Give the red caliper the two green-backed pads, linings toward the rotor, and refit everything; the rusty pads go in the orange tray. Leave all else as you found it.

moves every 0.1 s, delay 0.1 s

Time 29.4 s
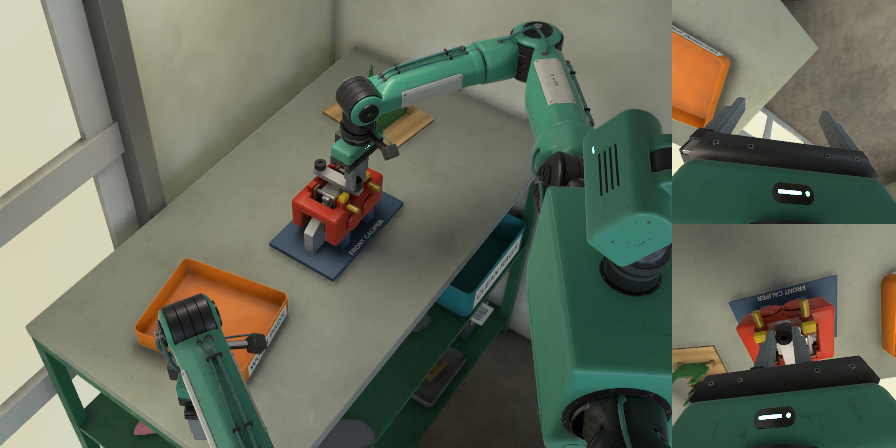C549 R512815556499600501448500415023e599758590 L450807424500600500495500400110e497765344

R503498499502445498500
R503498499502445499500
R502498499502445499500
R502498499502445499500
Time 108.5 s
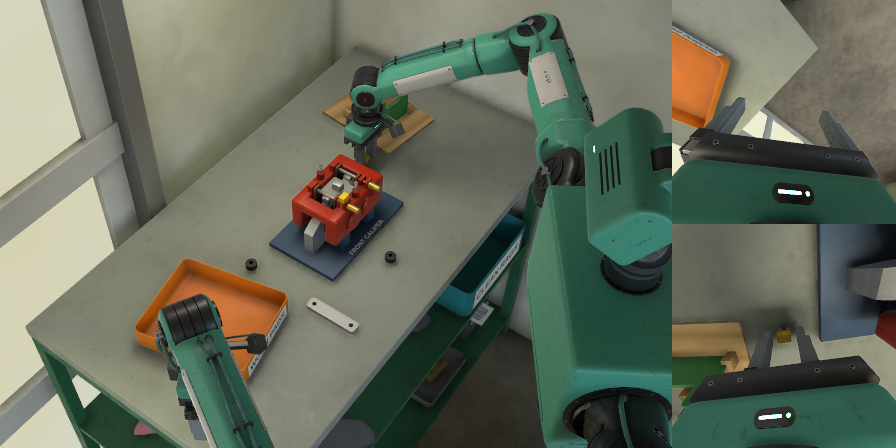C549 R518850609500600501443501418035e600754590 L450807424500600500495500400110e497764344

hold
hold
R501488499
R501477499
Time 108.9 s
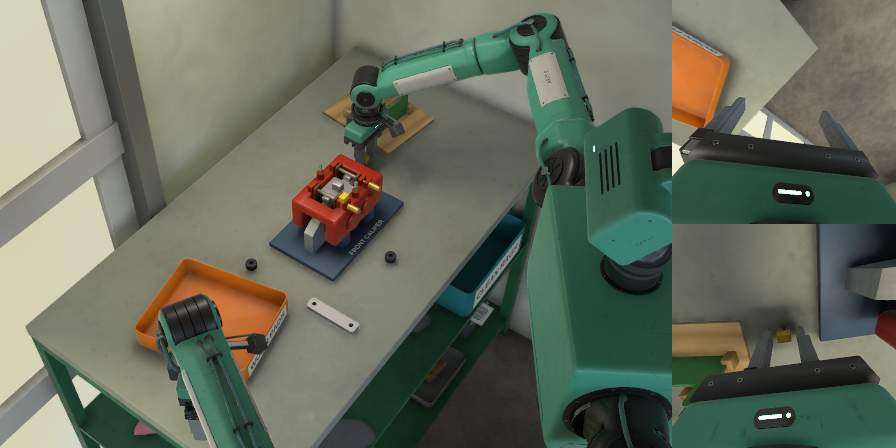C549 R519849609500600501443501418035e601753590 L451807424500600500495500400110e497764344

R500463495
R499454489
R498450481
R496453473
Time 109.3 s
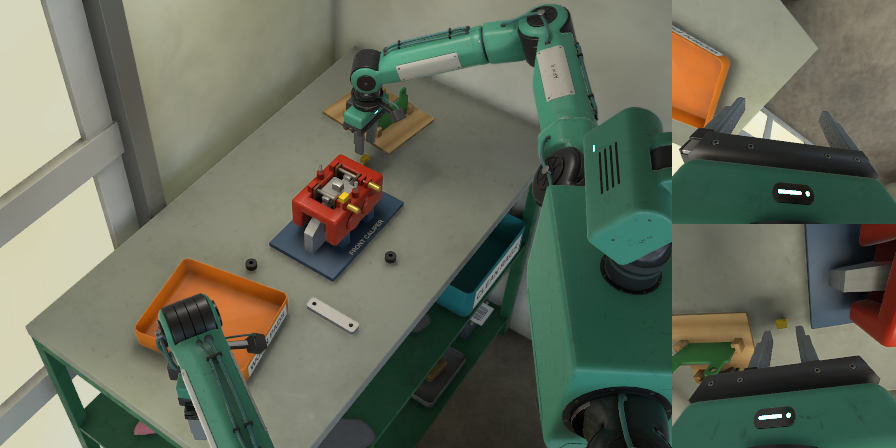C549 R518836607500600501443501418035e604748590 L451807424500600500495500400110e497764344

R495455470
R495457469
R494464464
R493473459
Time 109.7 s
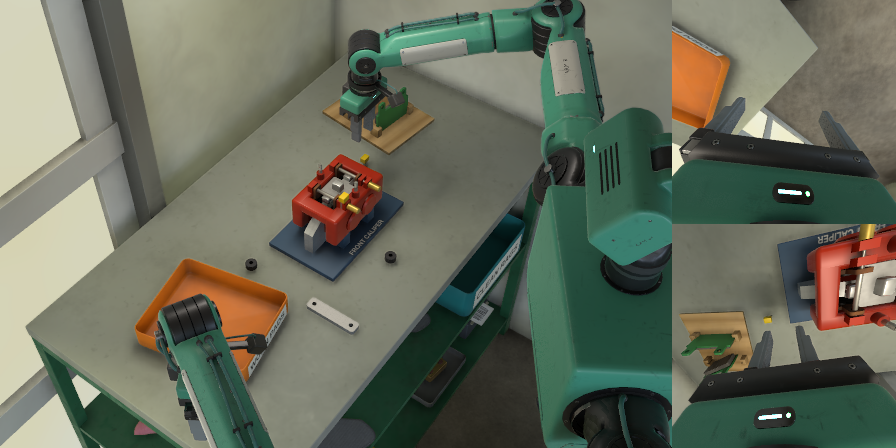C549 R515814593500600502443501418035e607744590 L451807424500600500495500400110e497764344

R492484454
R491492450
R491497448
R491499447
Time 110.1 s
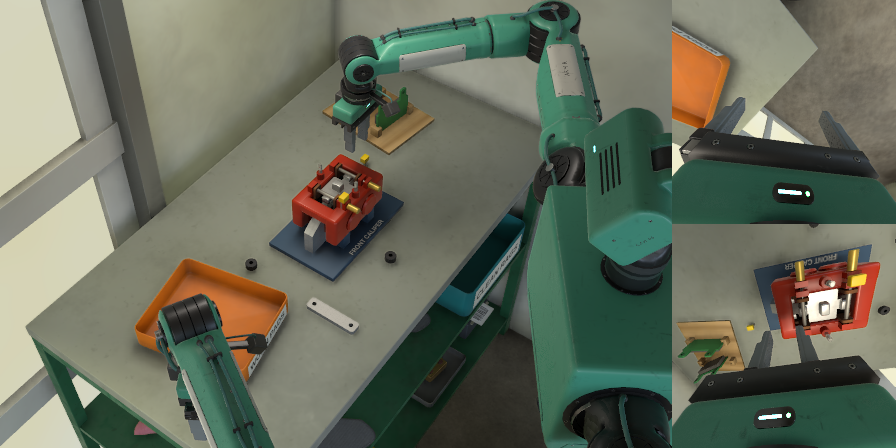C549 R512808573500600502443502418035e601750590 L451807424500600500495500400110e497764344

R491500448499500500500
R492500452
R494500464
R497500477
